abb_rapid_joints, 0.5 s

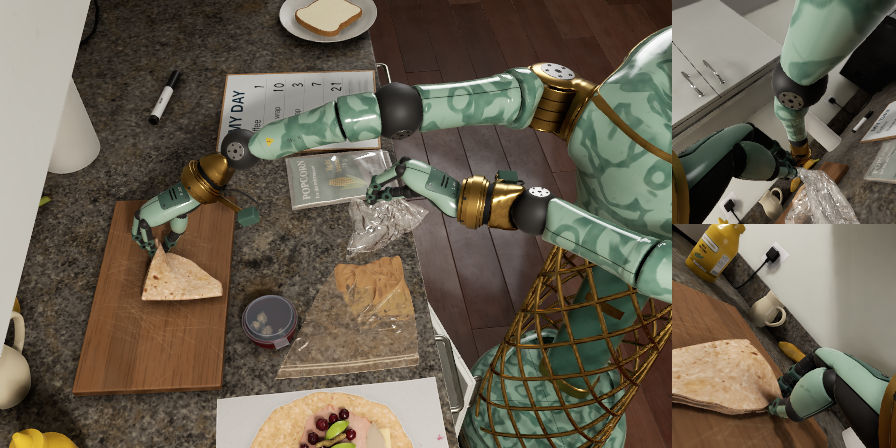R joints 106 29 -34 35 -111 22 130, 562 -507 33, 31 -16 -94, 84 -43 34, 5, tips 9 25 105, 17 43 106, 3 44 107. L joints 108 -11 78 91 3 33 -70, 347 -272 141, 30 -68 -67, -27 61 -74, 0, tips 12 -38 105, 18 -46 106, 3 -41 106. Torso joints 649. Camera 792 71 779, -45 -43 -78, -66 75 -2
T_ROB_R: MoveAbsJ [106.3,28.6,-34.3,34.6,-110.9,22.4,130.1], vmax, fine, tool0;
T_ROB_R: g_MoveTo 5.2;
T_ROB_R: Set_thumb [8.9,25.3,105.1];
T_ROB_R: Set_index [17.0,42.7,105.5];
T_ROB_R: Set_middle [3.1,43.5,106.6];
T_ROB_L: MoveAbsJ [107.8,-10.6,78.2,91.3,3.4,32.8,-70.1], vmax, fine, tool0;
T_ROB_L: g_MoveTo 0.0;
T_ROB_L: Set_thumb [12.3,-37.5,105.1];
T_ROB_L: Set_index [17.9,-45.6,106.4];
T_ROB_L: Set_middle [2.8,-40.6,105.7];
Set_torso [649.3];

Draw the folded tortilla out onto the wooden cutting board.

T_ROB_R: MoveAbsJ [105.6,28.7,-34.5,34.0,-111.1,22.6,130.6], vmax, fine, tool0;
T_ROB_R: g_MoveTo 0.0;
T_ROB_R: Set_thumb [14.2,41.0,100.4];
T_ROB_R: Set_index [16.5,33.9,102.0];
T_ROB_R: Set_middle [3.7,36.6,103.0];
T_ROB_L: MoveAbsJ [108.0,-10.7,78.2,90.9,3.6,32.5,-70.1], vmax, fine, tool0;
T_ROB_L: Set_thumb [14.2,-55.4,98.0];
T_ROB_L: Set_index [16.5,-32.1,101.1];
T_ROB_L: Set_middle [3.8,-35.6,102.5];
